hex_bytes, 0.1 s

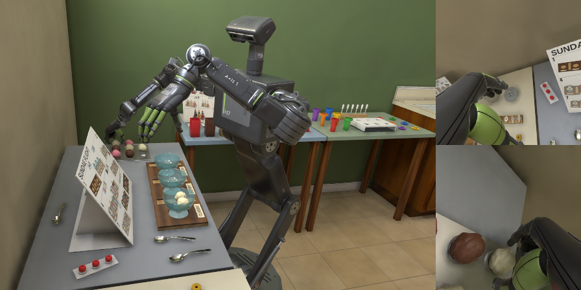R -490 685 1624, 8 96 28, -100 9 -2, 35, tips 15 12 124, 15 82 126, 6 43 74, -10 40 66, -22 39 59. L -128 317 842, 0 100 0, 76 0 65, 96, tips 15 12 123, 21 -106 124, 4 -106 125, -13 -107 122, -28 -104 102. Base. Camera 722, 3 38 93, 100 -8 0

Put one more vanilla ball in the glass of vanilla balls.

7FB806804800800800A20800800800800800800800800800800800800800800800800800800800800800000800800800800800800800800800800800800800800800800800800
